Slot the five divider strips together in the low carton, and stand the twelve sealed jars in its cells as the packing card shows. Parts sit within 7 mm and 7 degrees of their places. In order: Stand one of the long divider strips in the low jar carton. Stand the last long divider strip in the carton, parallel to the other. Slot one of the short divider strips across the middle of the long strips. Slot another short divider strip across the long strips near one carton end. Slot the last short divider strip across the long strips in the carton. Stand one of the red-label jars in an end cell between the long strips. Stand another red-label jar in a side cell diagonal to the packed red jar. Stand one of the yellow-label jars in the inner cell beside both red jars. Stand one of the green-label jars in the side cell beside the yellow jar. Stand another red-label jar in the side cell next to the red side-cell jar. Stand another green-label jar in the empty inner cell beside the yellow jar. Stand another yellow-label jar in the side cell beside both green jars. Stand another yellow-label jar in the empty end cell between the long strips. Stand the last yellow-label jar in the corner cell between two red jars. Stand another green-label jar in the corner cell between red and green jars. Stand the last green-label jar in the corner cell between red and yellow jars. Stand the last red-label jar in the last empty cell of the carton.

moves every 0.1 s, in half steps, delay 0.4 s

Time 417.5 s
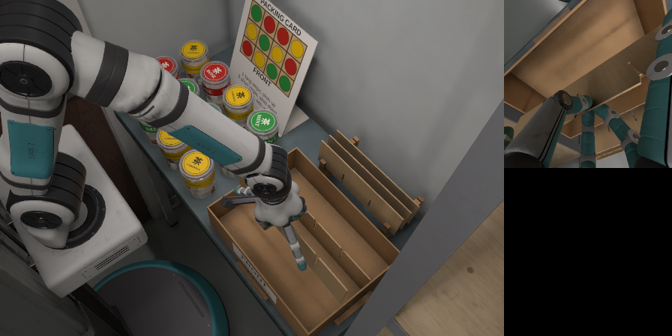C559 R513733358514599508579484559005t500496643i613463629m508511645r492511645l389464629e435597351

R500546500
R500560500
R500572498
R498574498
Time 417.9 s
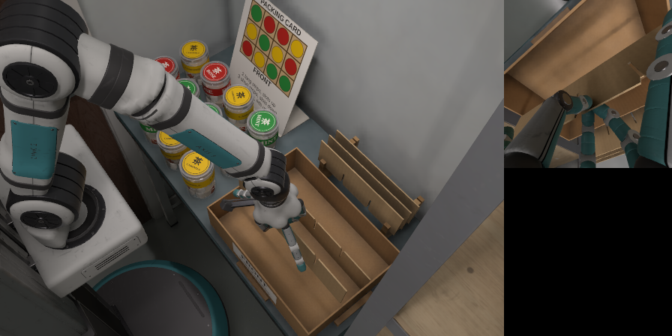C559 R513736359515598509578482560005t500496643i613463629m508511645r492511645l389464629e436597351

R498566498
R498548498
R498532498
R498520498
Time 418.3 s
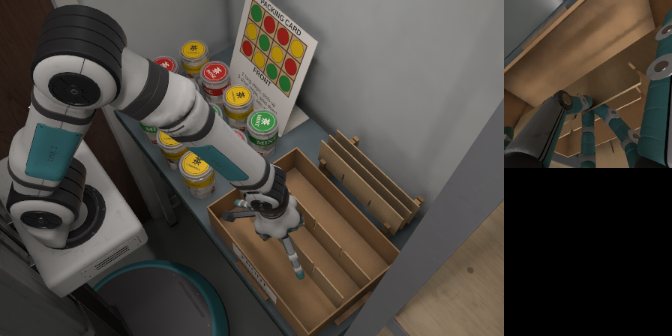C559 R513750359515598509578483560005t500496643i613463629m508511645r492511645l389464629e447602351

R498512498
R500504500
R498500500
hold
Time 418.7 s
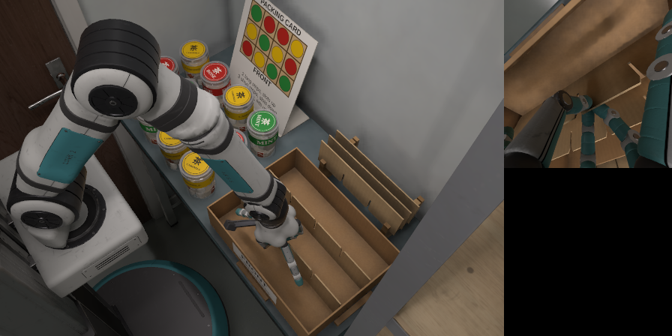C559 R513760358515598509578483560005t500496643i613463629m508511645r492511645l389464629e457607351

hold
Rt500498502m501502500r499502500
Rt500499502
hold
Rt500499501m502501500r499501500
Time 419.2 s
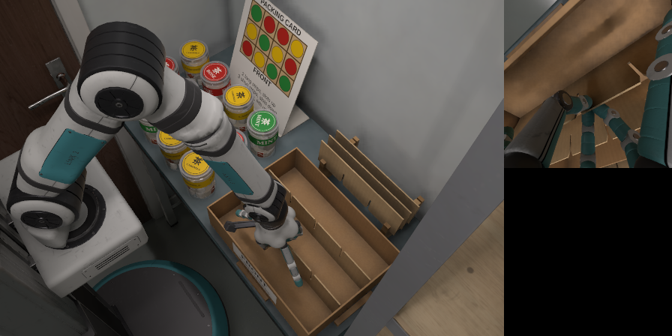C559 R513762359515598509578482560005t500496643i613463629m508511645r492511645l389464629e458609351

Rt500498502m502501500r499501500
Rt500498501m501501500r499501500
Rm501502500r499501500
Rm501502501r498502501
Rm501501501r499501501
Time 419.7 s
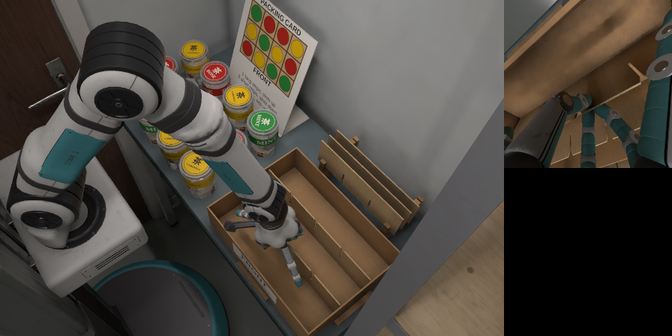C559 R513762359515598509578482560009t500494646i613463629m509513645r491513645l389464629e458609351

Rm500499501
hold
Rm500499501
Rm500500501
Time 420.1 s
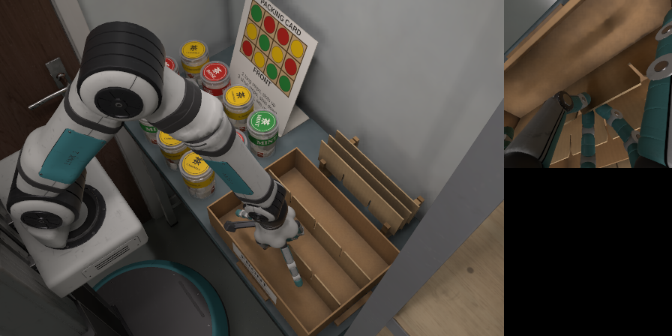C559 R513762359515598509578482560013t500492647i613463629m511515645r490514645l389464629e458609351

R493500505504500501500
R488500512509500504500
R485498517512500508500
R484498521512498508500
R482498524512500508500
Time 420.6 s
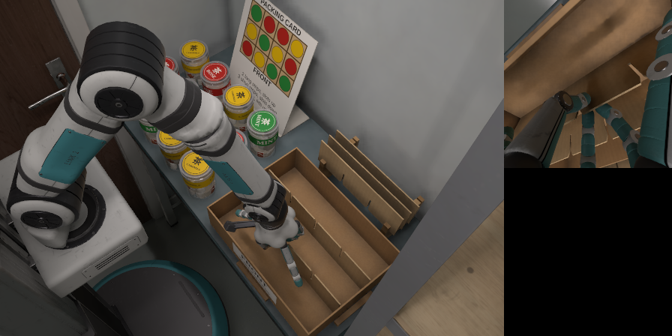C559 R513762359515598509578482560013t500492647i613463629m511514647r489515646l389464629e458609351

R480498524512500508500
R477498527509500506500
R473500532
R478498525
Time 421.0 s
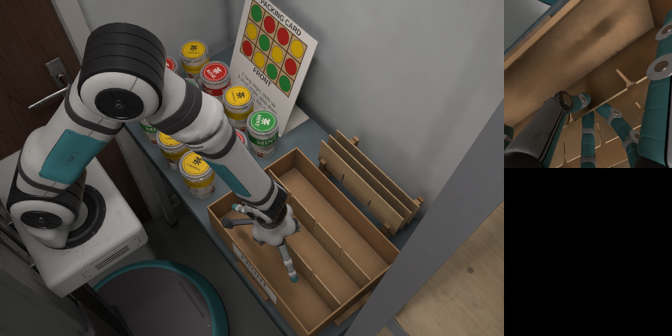C559 R510762362510598516579482559014t500492647i613463629m511514647r489515646l389464629e458609351

R487498515
R495498505498500498500
R498498500495500497500
R500498498495500497500
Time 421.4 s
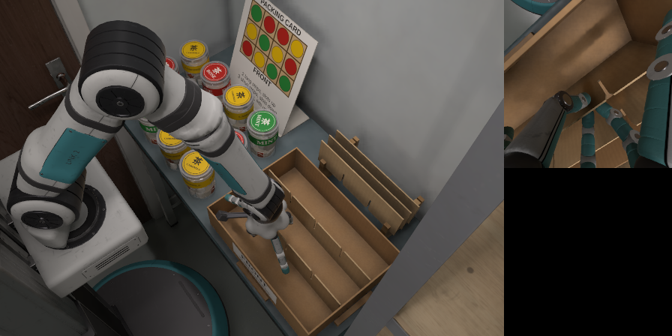C559 R505762369506597522580482557014t500492647i613463629m511514647r489515646l389464629e458609353

R500498498497500496500
R500498498497500496500
R498498498495500497500
R498500500
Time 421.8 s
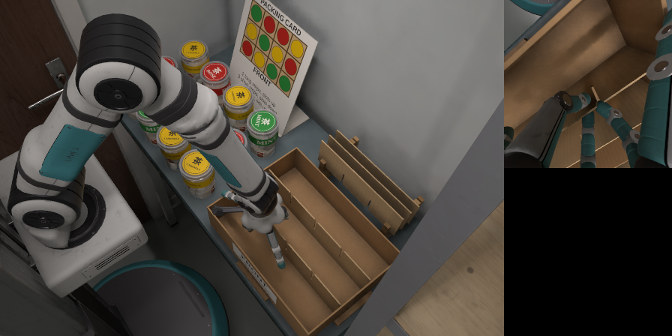C559 R504762371507598520580482558014t500492647i613463629m511514647r489515646l389464629e457608354

Ri501499499
hold
Ri501499499
Ri501499499
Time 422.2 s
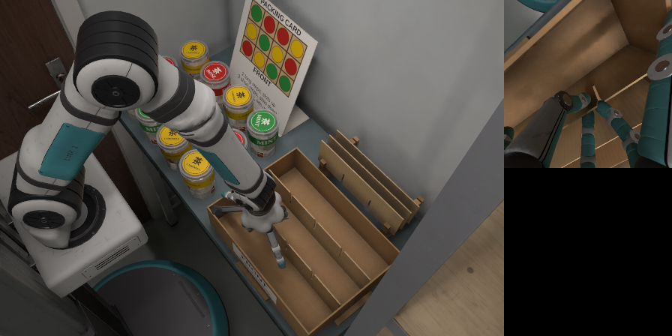C559 R504761370509598518579482558014t500492647i614463628m511514647r489515646l389464629e456607355

Ri501499499
Ri501499499
Ri501499499
Ri501500499
Ri501500499
Ri502500499
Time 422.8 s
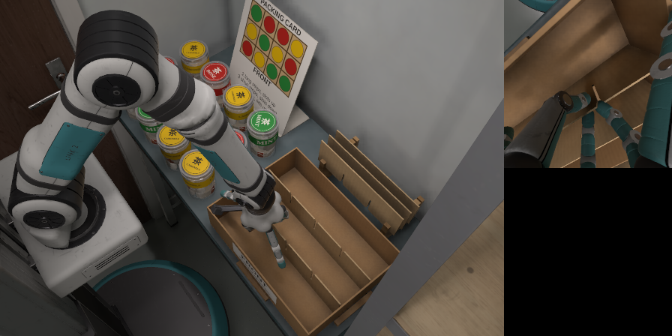C559 R504762371509598517579482558014t500492647i616462626m511514647r489515646l389464629e456607355

hold
R500498500
R500498500500500498500i501500499
hold
R500498498
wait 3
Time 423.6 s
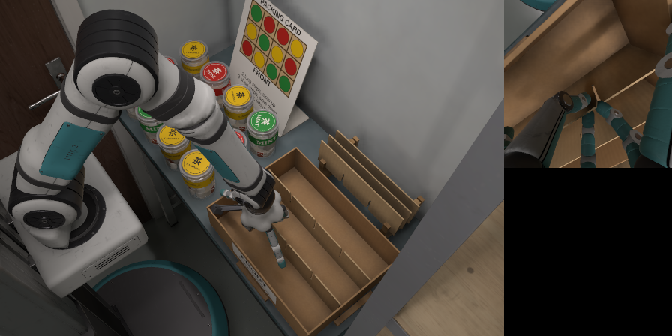C559 R504762371510598517579482558014t500492647i617462624m511514647r489515646l389464629e456607355

hold
R500500498498500500500
hold
R502498498498500498500
R501498496i500500499
hold
R499498496i499500501
